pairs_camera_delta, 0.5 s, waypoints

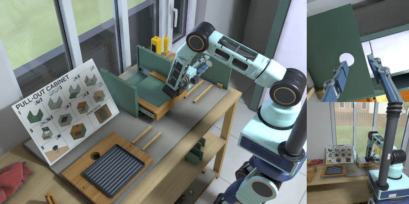R 266 -201 1616, 65 -51 56, 1 -74 -68, 49. Base. Camera 1119, 0 -73 -68

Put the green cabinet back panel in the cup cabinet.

position x=+29 y=-31 z=+28 rotation rx=+0.5 ry=-0.4 rz=-0.3 | base forward=+0 left=+0 turn_left=+0.0
